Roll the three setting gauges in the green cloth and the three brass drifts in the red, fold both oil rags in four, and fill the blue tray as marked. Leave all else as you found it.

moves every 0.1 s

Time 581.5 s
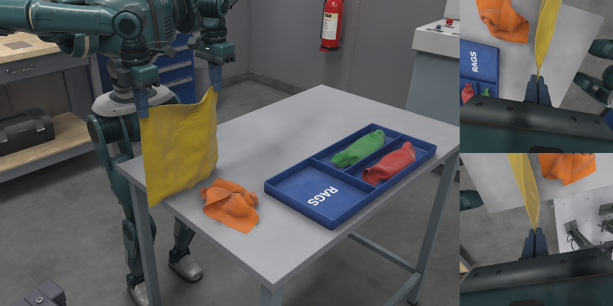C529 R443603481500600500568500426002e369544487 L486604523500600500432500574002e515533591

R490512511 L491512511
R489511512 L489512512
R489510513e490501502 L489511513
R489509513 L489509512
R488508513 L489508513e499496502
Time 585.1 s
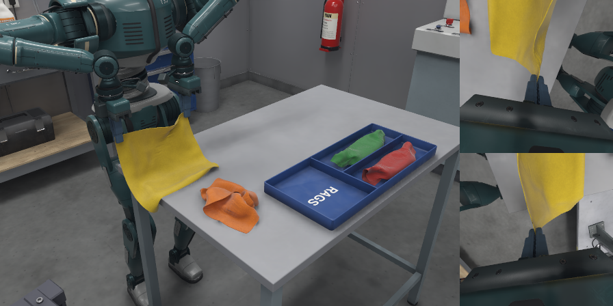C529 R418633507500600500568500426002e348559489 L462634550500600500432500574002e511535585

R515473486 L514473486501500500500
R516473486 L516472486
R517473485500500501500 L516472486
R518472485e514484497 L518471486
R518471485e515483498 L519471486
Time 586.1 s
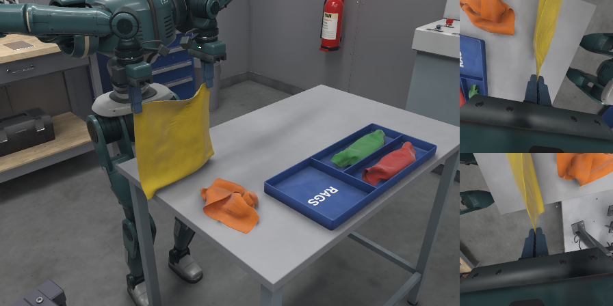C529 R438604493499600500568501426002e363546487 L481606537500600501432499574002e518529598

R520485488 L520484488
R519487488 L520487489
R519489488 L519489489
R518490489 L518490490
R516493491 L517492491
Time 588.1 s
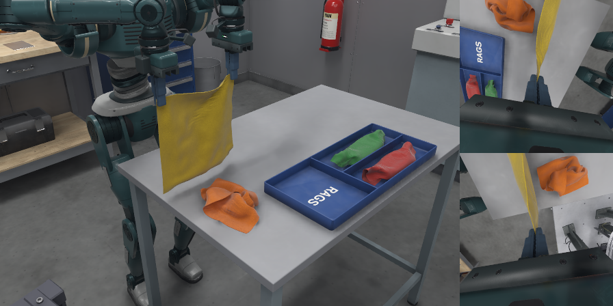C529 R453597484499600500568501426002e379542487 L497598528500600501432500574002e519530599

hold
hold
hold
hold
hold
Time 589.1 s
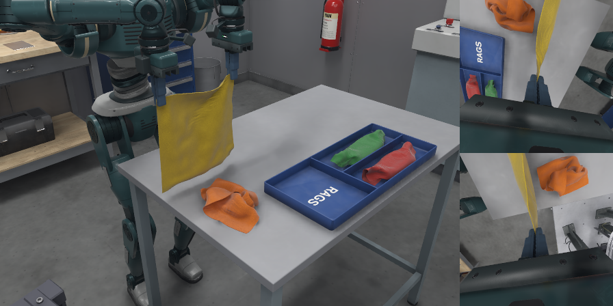C529 R453597484499600500568501426002e379542487 L497598528500600501432500574002e519530599

hold
hold
hold
R499500502 L498500502
R496500505 L496500505
R491500509 L492500510
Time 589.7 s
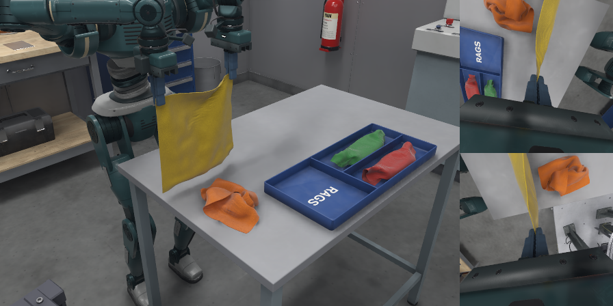C529 R452597486499600500568501426002e379542487 L496598530500600501432500574002e519530599

R487499513 L488500514
R484499517 L485500517
R483499520 L483500519
R482500521e482497503 L482500521
R481500521 L482500521
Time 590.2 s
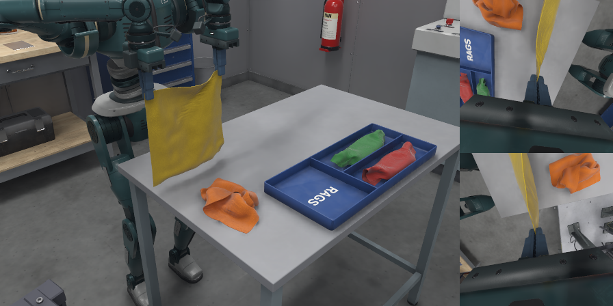C529 R444597495500600500568500426002e371541488 L488598539500600500432500574002e520527604

R481500520 L482500521e498490510
R482500520 L481500520
R482500520 L482500520
R482500521 L482500520
R482500519 L483500520
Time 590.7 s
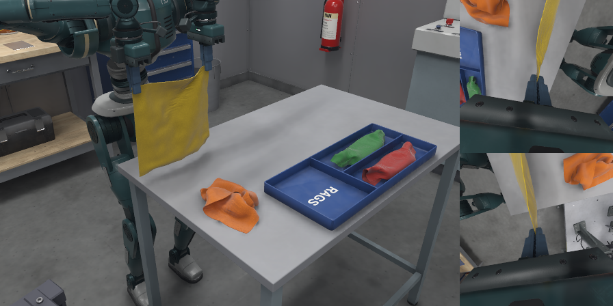C529 R434597505500600500568500426002e362542489 L478598549500600500432500574002e519523608

R483499518 L484501519
R486500516 L486501516
R488500514e490499503 L488500513
R491500510e492498503 L491500511
R493500508 L493500509
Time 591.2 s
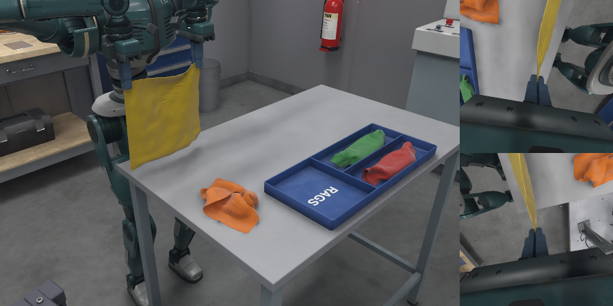C529 R427597512500600500568500426002e357542490 L472598557500600500432500574002e519521611

R495500506 L495500505
R497500503 L497500503
R498500501
hold
L500500500499499500500
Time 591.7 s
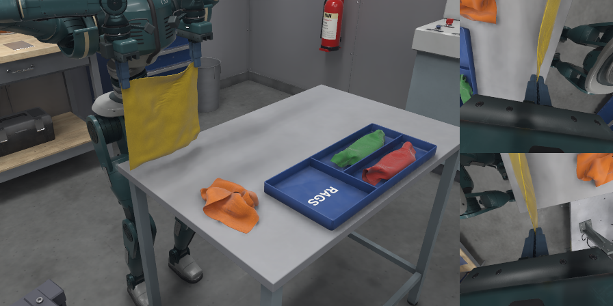C529 R426597514500600500568500426002e355543491 L471598558500600500432500574002e518520611

hold
L500500500500500500500
hold
R501500500500500499500
hold
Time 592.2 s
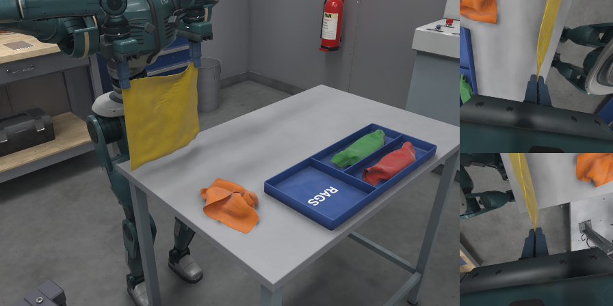C529 R426597514501600500568500426002e355543491 L471598558500600500432500573002e518520611

hold
hold
hold
hold
hold
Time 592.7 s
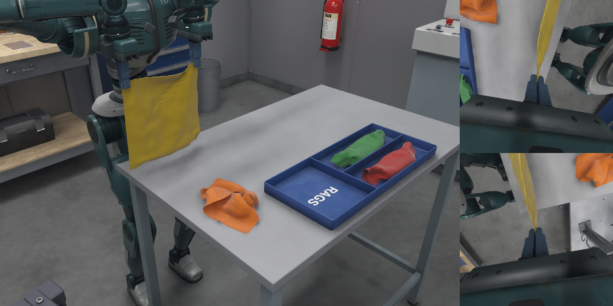C529 R426597514501600500568500427002e355543491 L471598558500600500432500573002e518520611

hold
hold
hold
R500501499 L501501499
R501503498 L502503498
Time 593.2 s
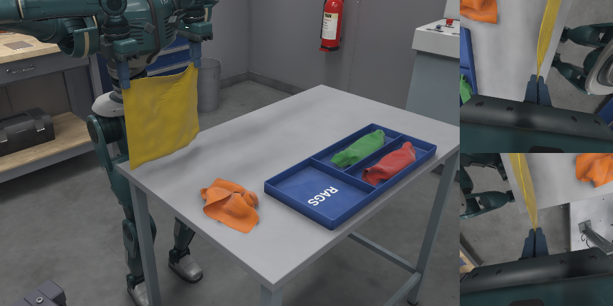C529 R426597513501600500568500427002e355543491 L471598557500600500432500573002e518520611

R504506496 L504506495
R506509494 L506509493
R507512492500500501500 L507512492
R508513490 L508513491e500504494
R509512490 L508512489
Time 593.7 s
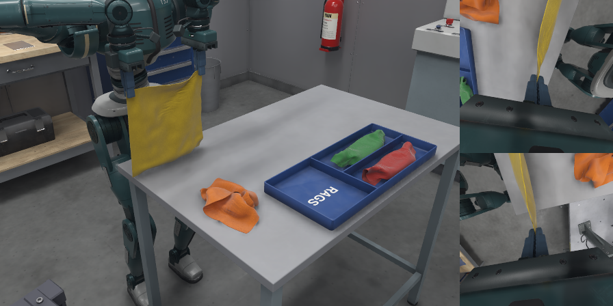C529 R430602510500600500568501427002e358544489 L474603554500600500432500573002e519523608

R509511489 L508511488
R508511488 L509511488
R508510487 L509510487
R508510486 L508510486
R507510486 L507510486
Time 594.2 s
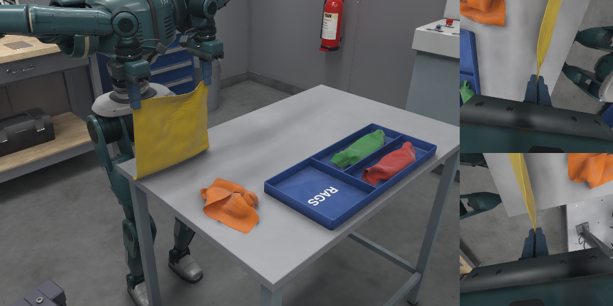C529 R434608503500600500568501426002e362546488 L479609547500600500432500573002e520527604

R506511486 L506511485
R506512486e504502498 L505512485
R505513485e504502498 L505513485
R504513484e503504498 L504513484
R504514484e503506498 L504513484
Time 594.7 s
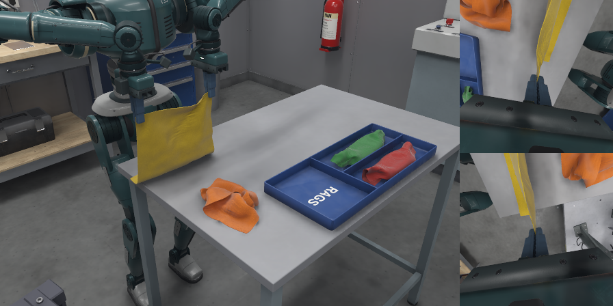C529 R437614495499600500568501427002e364548486 L481616539500600500432500573002e519531598

R504514484e503506498 L504514484
R505514485e504504498 L505514485
R506514486 L505514485
R507515487 L506515487
R508515488 L508515488
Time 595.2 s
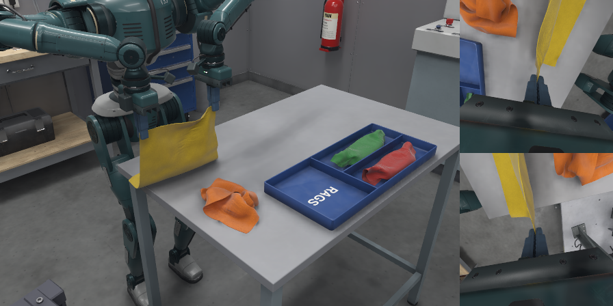C529 R440622488499600500568501426002e367551485 L484623532500600500432500573002e518537592

R509515489499500499500 L509515489499500500500
R509515490 L509514489
R509515490 L509515490
R509515490 L509515490
R509516490 L510516490
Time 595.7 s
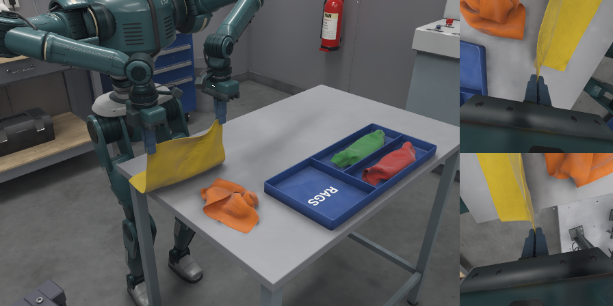C529 R445630483500600500568500427002e373554484 L489631526500600500432500573002e518544589

R509516490 L509515489
R509515491 L508515490
R508513492 L507514491
R506511493 L507511493
R505509495 L505509495
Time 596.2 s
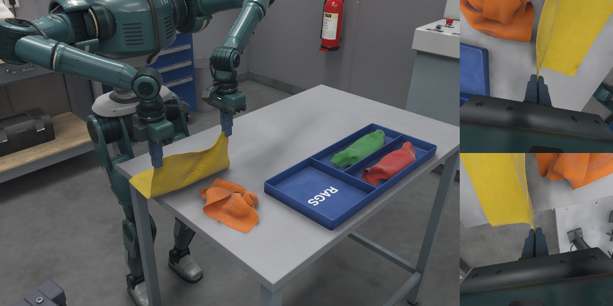C529 R449637478500600499568500426002e378558483 L493638522500600500432500574002e518550586

R503506496 L503506497
R502504498 L502504498
hold
hold
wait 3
R499500501500500499500 L499500501500500499500
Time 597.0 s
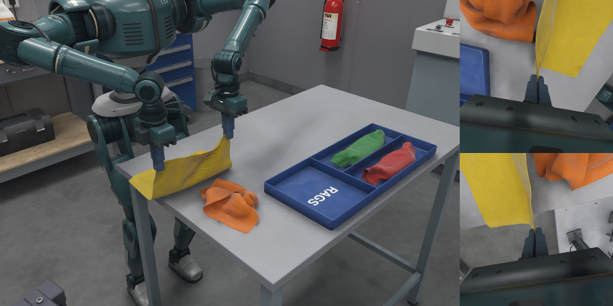C529 R449638478500600499568500427002e379559483 L494639521500600500432500574002e518552585

R497501503499500499500 L499501501499500498500
R494502506498500498500 L497502503497500497500e498492500
R492503509496501496500 L496503505495500496500
R490504511495501495500 L495505506494501495500
R489506513495501495500 L494506507494501494500
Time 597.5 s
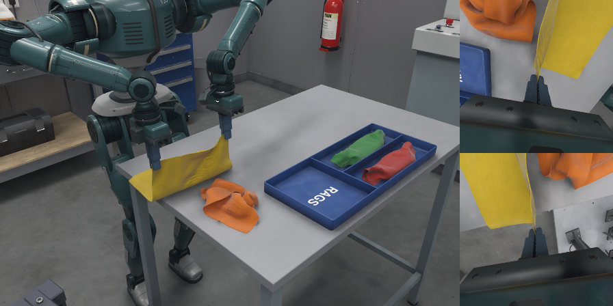C529 R446640481505600494567492426002e374559483 L492641523506600493433509574002e517548585

R489507513495501495500 L494507509494501494500
R490508513494501495500 L493507509493501494500
R490508512494501495500 L493509510493501495500e497496499
R490509512494501495500 L492510510493501494500e500502499
R490511511494502494500 L492511510493501494500e500505498
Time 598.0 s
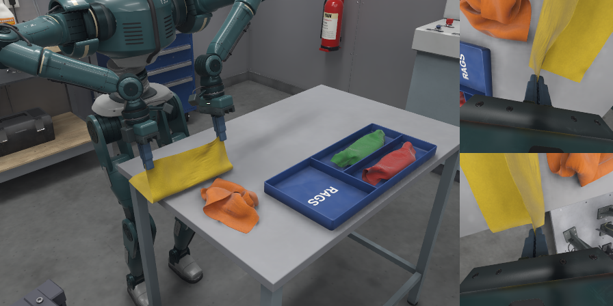C529 R441644487514598484565478427002e366561484 L488645528516597482436525573002e516545585

R491512511494502494500 L491512511493501494500e500509497
R491513511494501495500 L492513511494501494500e502514497
R492512511494501495500e490515502 L492513511494501495500e501514496
R492512511495501496500e490516502 L492513510494501495500e500507496
R491513510496501496500e492514502 L491513510494501496500e496511493
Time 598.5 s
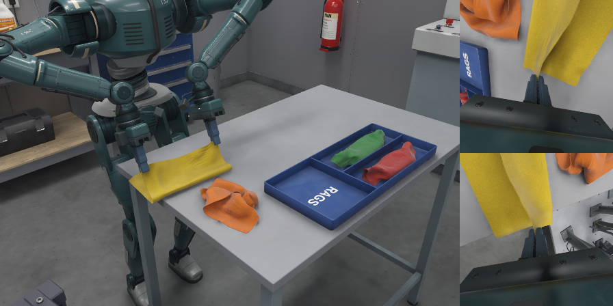C529 R436650493523594473560465428002e360567485 L484651533525592470441539571002e516550583

R491513510496501496500 L492513510495501496500
R491513510495501496500 L492514510495501496500
R491513510495501497500 L492513511495501495500
R491513511496501497500 L491513511495501495500
R492511510496501497500e493518504 L492511510495500496500
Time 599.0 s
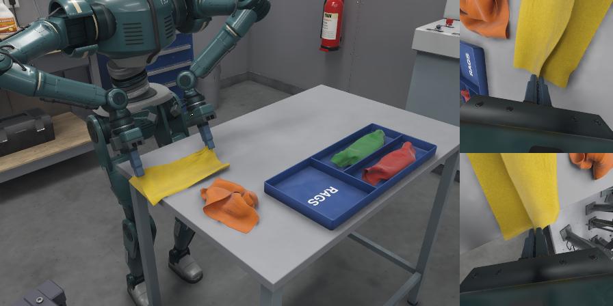C529 R431657498528589465556455430002e358573486 L479658539532587461446550568002e513558579

R492510510496501496500 L493510510496500497500
R493508508 L494508508497501498500
R495506506498500498500 L495507506497501498500
R497504504498500499500 L497505504
R497503502 L498503503499500499500
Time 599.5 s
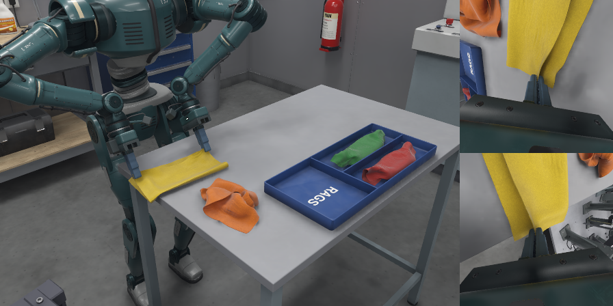C529 R428661502532586460554449432002e355579487 L476662542535583456448556565002e511564576

L499501502
hold
R500500500 L500500500
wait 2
R500498501 L500498500
R499497502 L500496500
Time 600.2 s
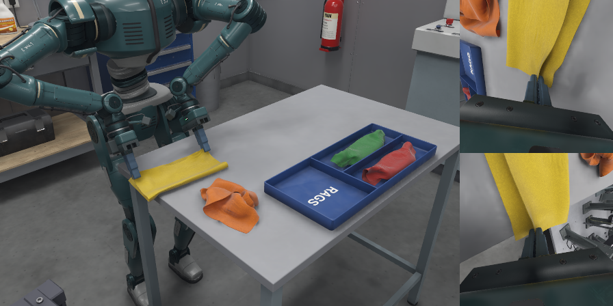C529 R428661502532586460554449433002e355579487 L476662543535583456449556565002e510564576

R498494503 L499494501
R497493505 L498494502
R496494506501501500500 L498495503
R495497506 L498497504
R496501505 L498500504
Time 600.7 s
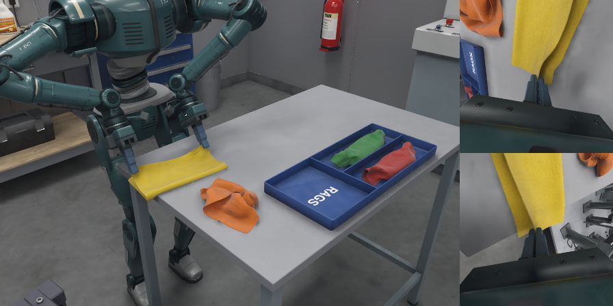C529 R426658504531586461553450432002e353579488 L475659544535583456449556565002e511563576

R497504504 L498504503
R499506503500500501500e498508501 L498507503
R499506502e494512504 L498507503
R499505501e494509503 L499505502
R499503500 L499503501
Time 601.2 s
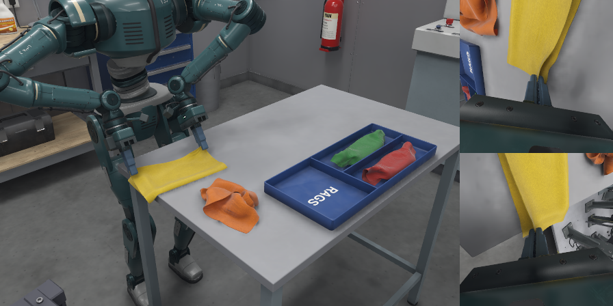C529 R425661506530587461554451432002e352583489 L474662545535583456449556565002e510565576

L500502500
R500500500501500500500
hold
R500500499500500500500
hold
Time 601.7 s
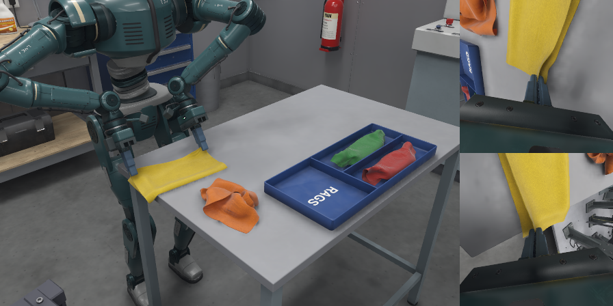C529 R425661506530587461554451431002e352583489 L474662545535583456449556565002e510566575

hold
hold
hold
R500500501500500500513 L500500500500500500513
hold
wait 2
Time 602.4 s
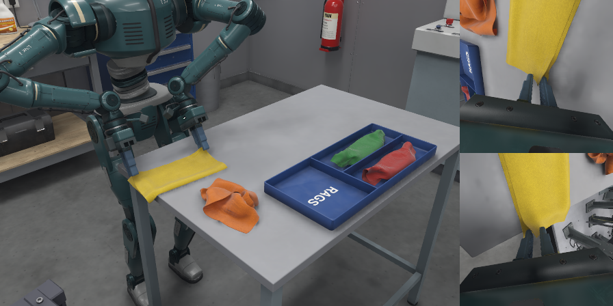C529 R425661506530587461554451431015e352583489 L474662545535583456449556565015e510566575

hold
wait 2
R501500500501500499500e488511508 L501500501
R498500498e476519516 L503500503
R492500494502500498500e472508516 L506499507e503496501
R489499491502500497500 L508499509
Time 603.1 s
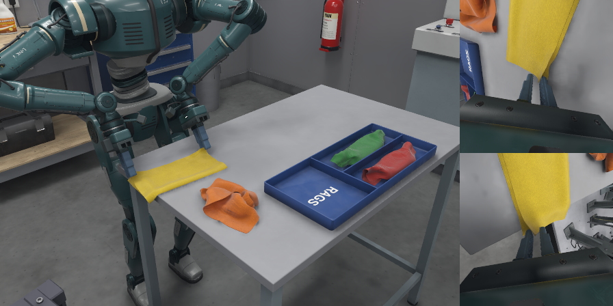C529 R423661504532587463553451430015e344587493 L476662547535583456449556565015e511565576

R489498490503500497500 L511499510
R489499489504500497500 L512498511
R491499490506500497500 L510497510
R492500491508502496503 L508497508501500500500
R494500493510505495500 L507497506503499501500
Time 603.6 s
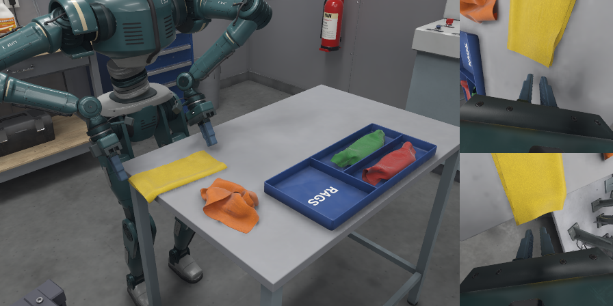C529 R418661499536589472549456425018e334579498 L481661552535583457448556565015e515563580

R495500493512506494504 L506497504504499503500e513496512
R495500493513507494500 L505496503504499503500e515499514
R496499493514507494500 L505495503504499503500e514498514
R497499493514507494500 L505494502503499503500e512496513
R498499492514508494503 L505493501503499503500e512494513
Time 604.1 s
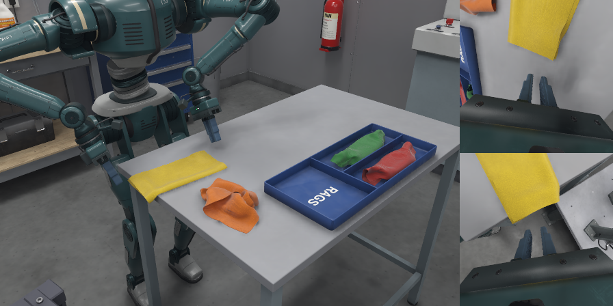C529 R416661496543589489534472410022e328574502 L483658554531588463444548568015e521561586

R498500492513508494500 L505493501504499503500e511496513
R499500493513507494500 L506493501504499503500e511497514
R499500493514507494500 L506493500504498503500e511498514
R500499493514507494504 L505492499503498503500e509495512
R500499493514508494500 L505491499503499503500e507492511
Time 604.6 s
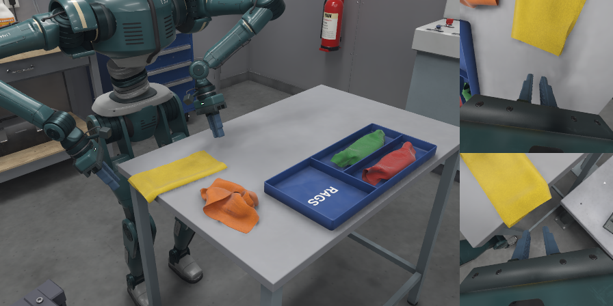C529 R415660492552585504520492402026e326572503 L486654554527591469440541569015e526559593

R501499494514508495500 L505491500504499503500
R501498495513507495500 L505492500504499503500
R502498496513507494503 L505492499504499503500
R502499496514508494500 L505492500504499503500
R503499497514508494500 L505492500503499503500
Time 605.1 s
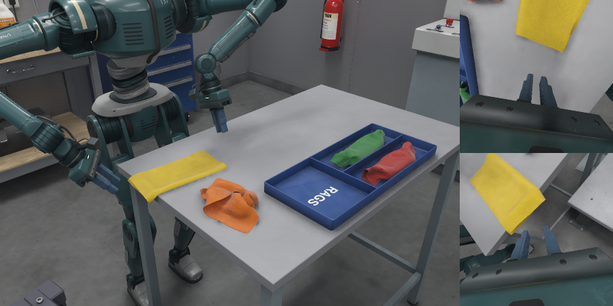C529 R416660490562577517507516401029e327573503 L489650554522595476437532570015e528554598

R503499499515506495500 L505493500503499504500
R503499500516504497500 L505492500502500504500
R503500500516503498500 L505492500501500505500
R502500500516503498503 L504493500501500505500
R502501500516503499500 L505493500501501505500
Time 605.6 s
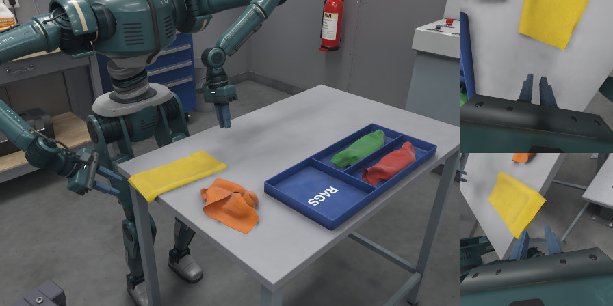C529 R418659489567567532502542409032e330576500 L491646554514597479434525571015e531550604

R502501500517502499500 L505493500501501504500
R503502500517502499500 L505493500500500504500
R503502500516503498500 L504492500500500505500e503494511
R503502500516503498500 L504492500501501505500
R502502500516502499503 L504492500501501505500
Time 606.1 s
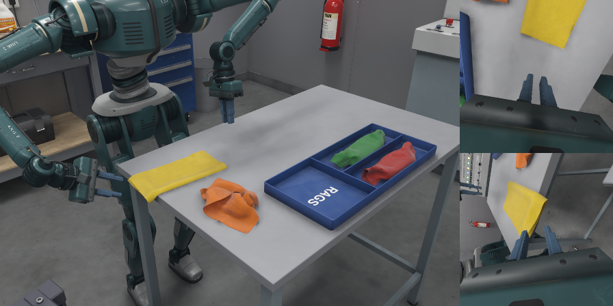C529 R419660489570553547499567426033e335581497 L493642554506598480433519572015e533547610

R502503499516502499500 L505493499500500505500
R502503499516502499500 L505493499500500504500e506503514
R502504500516502499500 L505493500501501504500e505504513
R502504500516503498500 L504492500501501505500
R502505500517503498500 L505492499501500505500
